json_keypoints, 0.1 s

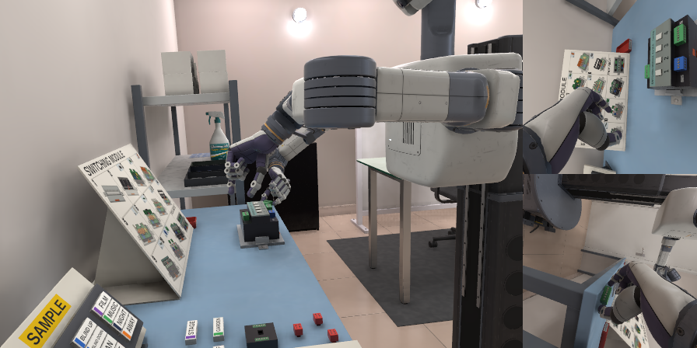R 393 -461 13, 66 51 -56, -61 79 -1, 26, tips 15 18 124, 15 76 126, 6 43 74, -10 40 66, -22 39 60. L 515 3 163, 35 35 -87, -71 71 0, 26, tips 15 -18 124, 15 -75 125, 7 -43 74, -10 -40 66, -22 -39 59. Base. Camera 560 860 351, -11 -98 -18, -99 12 -6
{"right": {"points": [314.5, -522.1, 79.7, 407.6, -479.7, 12.9, 379.2, -443.0, 12.7], "thumb": [15.0, 18.1, 124.3], "index": [15.2, 75.7, 125.5], "middle": [6.3, 43.3, 74.0], "ring": [-9.8, 40.0, 66.1], "little": [-21.5, 38.9, 59.7]}, "left": {"points": [472.9, -39.3, 266.5, 498.8, 19.5, 162.6, 531.2, -13.0, 162.5], "thumb": [15.4, -18.3, 124.1], "index": [14.6, -75.1, 125.2], "middle": [6.6, -43.4, 74.1], "ring": [-9.8, -40.5, 66.3], "little": [-21.6, -38.7, 59.5]}, "base": [0.0, 0.0, 0.000]}

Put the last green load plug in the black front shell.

{"right": {"points": [314.4, -522.0, 79.6, 405.5, -477.0, 12.8, 381.2, -445.6, 12.6], "thumb": [15.0, 23.1, 124.3], "index": [15.2, 70.7, 125.5], "middle": [6.2, 43.3, 74.1], "ring": [-9.9, 40.1, 65.7], "little": [-20.9, 39.5, 59.0]}, "left": {"points": [473.2, -39.2, 266.4, 499.0, 19.7, 162.5, 531.6, -12.9, 162.3], "thumb": [15.3, -18.1, 124.1], "index": [14.6, -74.9, 125.2], "middle": [6.6, -43.5, 74.3], "ring": [-9.8, -40.5, 66.4], "little": [-21.0, -38.9, 58.8]}}
